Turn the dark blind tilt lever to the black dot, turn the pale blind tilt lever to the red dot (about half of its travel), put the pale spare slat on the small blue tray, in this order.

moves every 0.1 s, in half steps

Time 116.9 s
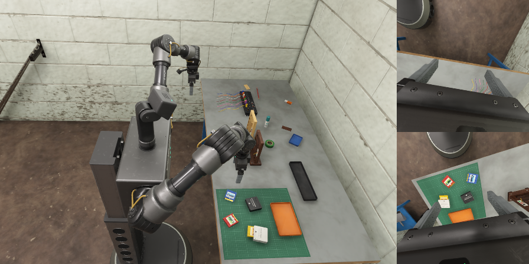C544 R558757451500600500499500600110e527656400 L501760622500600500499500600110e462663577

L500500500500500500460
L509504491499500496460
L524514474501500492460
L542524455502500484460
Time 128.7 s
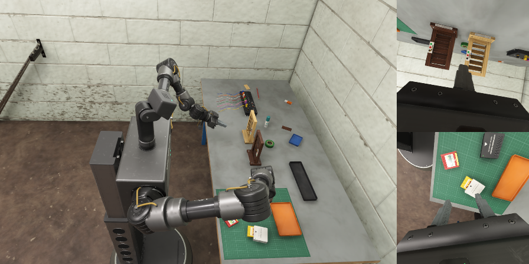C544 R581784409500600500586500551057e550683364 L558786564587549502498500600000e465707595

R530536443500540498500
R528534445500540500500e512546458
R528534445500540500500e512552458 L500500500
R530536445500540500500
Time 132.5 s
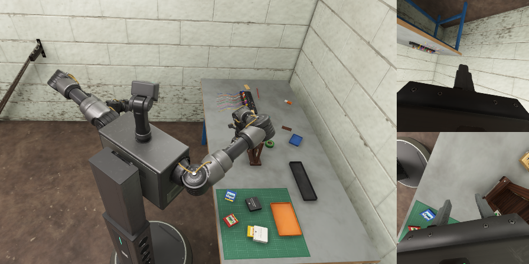C544 R573799523500600500562500578057e578699473 L412786603552549570420500560000e328706545

B500500578
B500500574
B500500569
L502498500 B500500564
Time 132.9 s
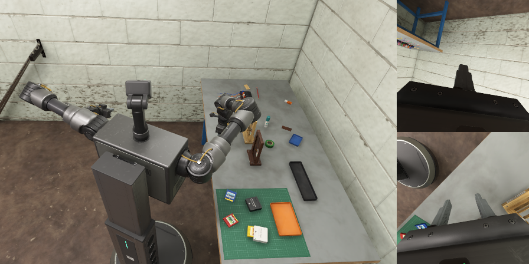C544 R547799552500600500541500591057e567699501 L371786590533549581408500538000e307706516

L504498499 B500500558
B500500552
R502500498 B500500545
B500500539
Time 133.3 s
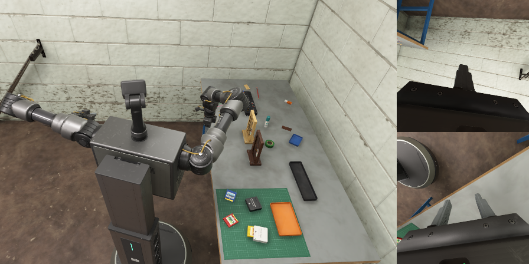C544 R528799566500600500527500596057e555699519 L348786576520549585403500523000e296706494

B500500531
R502500500 L502500502 B500500524
R504500499 B500500516
L504500501 B500500508
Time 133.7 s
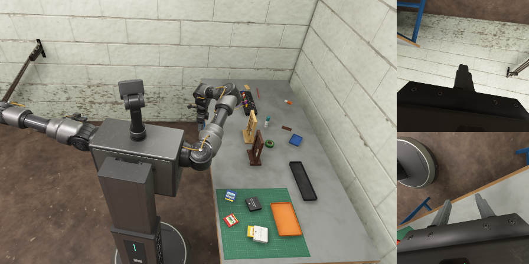C544 R518799572500600500519500598057e549699527 L338786569514549586401500516000e292706483

B502500502
B506500499
B512500498
B519500497
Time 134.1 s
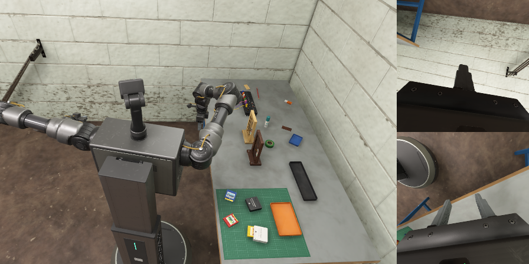C544 R518798574500600500519500598057e549699530 L339785571513549586401499516000e292707484

B526500496
B532500495
R502502502 B537500494
L500500502 B542500493
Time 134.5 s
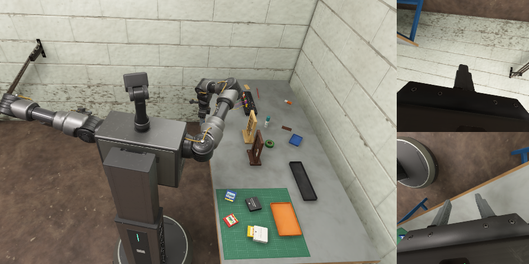C544 R522799586500600500520500598057e552699541 L342786585514549586401500517000e295707499

B548500492
B553500492
B558499491
B562499490
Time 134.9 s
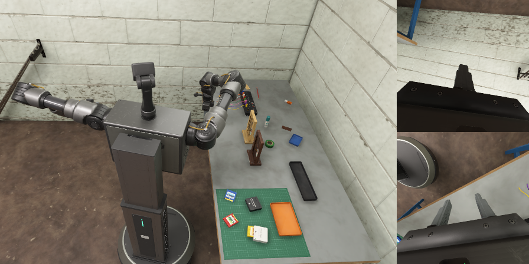C544 R529799605500600500523500597057e558699560 L349786608516549586402500519000e300707524

B565499491
B568500493
B572499491
B573499489
